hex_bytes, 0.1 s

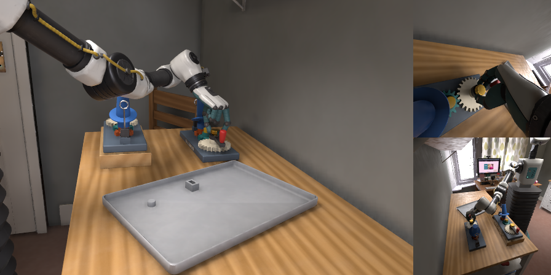R 38 271 971, -1 100 -4, 89 -1 -46, 22, tips 15 29 124, 24 66 125, 5 67 125, -10 43 56, -22 42 51. Base. Camera 354, 1 29 96, 100 -4 0

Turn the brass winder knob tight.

8008008007EE80463DB8A7F97E380180181D8017FF81D802800800800800800800800800800
